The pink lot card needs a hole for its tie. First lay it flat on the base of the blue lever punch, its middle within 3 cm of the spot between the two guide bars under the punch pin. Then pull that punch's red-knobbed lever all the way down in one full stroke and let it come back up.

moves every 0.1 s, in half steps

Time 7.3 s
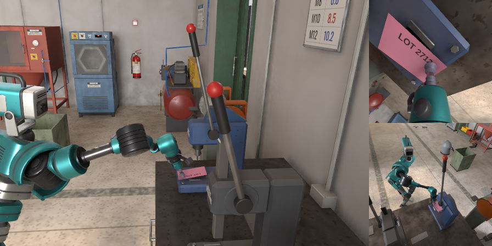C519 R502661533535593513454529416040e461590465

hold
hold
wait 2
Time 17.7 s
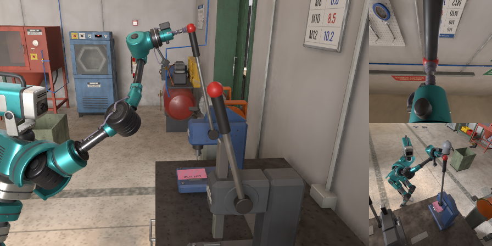C519 R503506522596472508499525597040e452575474

hold
hold
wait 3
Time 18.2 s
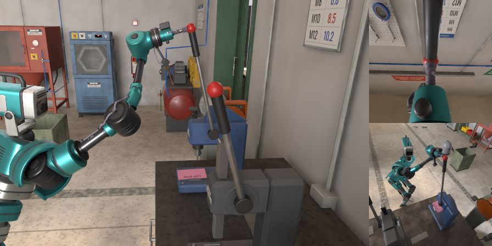C519 R503506522596472508499525597040e452575474

R475508499
R447520496e512512484
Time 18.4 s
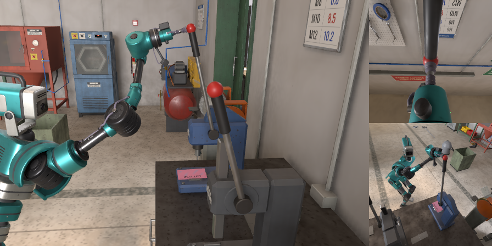C519 R501507522596472508499525597040e453575473

R428536493499500502500e515518479
R421550493498500507500e514518477
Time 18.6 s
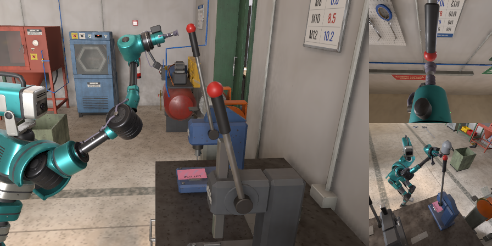C519 R493510521596473509499525597040e454577470

R425552492496500507500e512516482
R436548493496500507500
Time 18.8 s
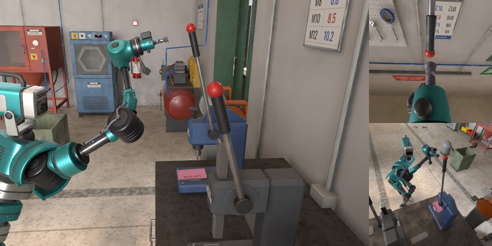C519 R485516520596475509498527596040e456579468

R453540496
R468526496499502504500
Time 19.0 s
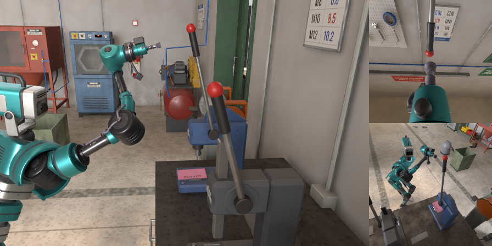C519 R479520519597477510497528596040e456580467

R483514498
hold
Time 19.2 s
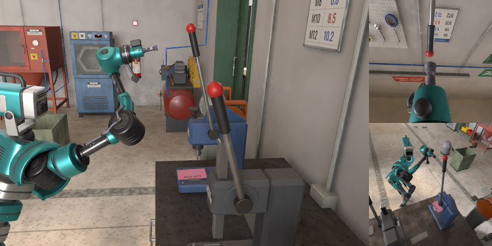C519 R477522519597478509497528596040e456580467

hold
hold
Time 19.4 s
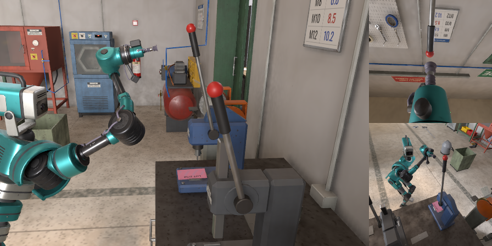C519 R477522519597478509498528596040e456580467

hold
hold
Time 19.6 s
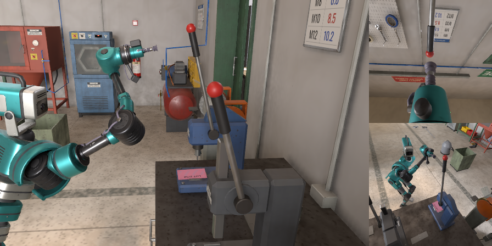C519 R477522519597478509498528596040e456580467

hold
hold
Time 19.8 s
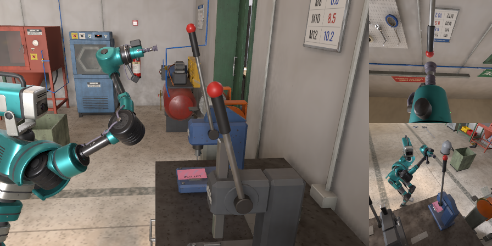C519 R477522519597478509498528596040e456580467

hold
hold
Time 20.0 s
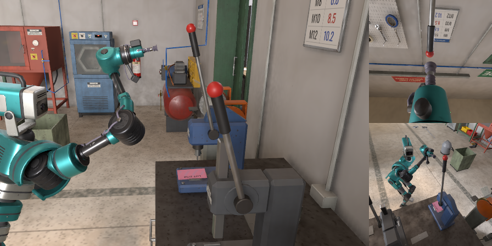C519 R477522519597478509498528596040e456580467

done
